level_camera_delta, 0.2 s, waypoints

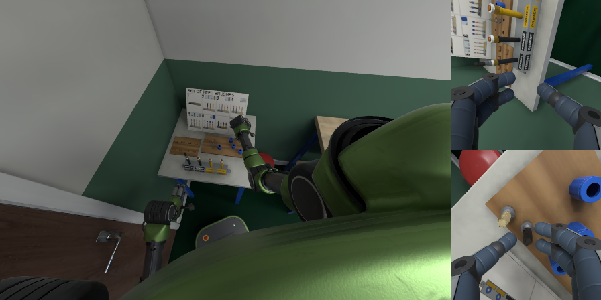R 120 865 595, 0 100 0, -67 0 -74, 21, tips 0 -20 145, 12 19 147, -12 18 146. L -207 731 191, 5 66 75, -4 75 -66, 26, tips 0 22 145, 12 -21 147, -12 -21 147. Base. Head -22 60. Camera 924, 0 87 50, 100 0 0

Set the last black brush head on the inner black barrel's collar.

R500525500500500500501t500500500i500501500m500500500 L500500500500500500501t500500500i500500500m500500500 B500500500 E501499
